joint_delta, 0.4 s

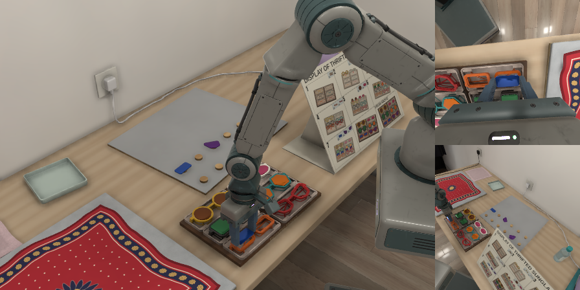R joints -32 48 -11 116 26 18 29, 463 174 833, 0 0 -100, 47 88 0, 51. Torso joints 601. Base. Camera 284 1004 1719, 22 -78 -59, -97 -26 -2

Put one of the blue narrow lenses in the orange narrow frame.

R504515506493503491498490 B500500500
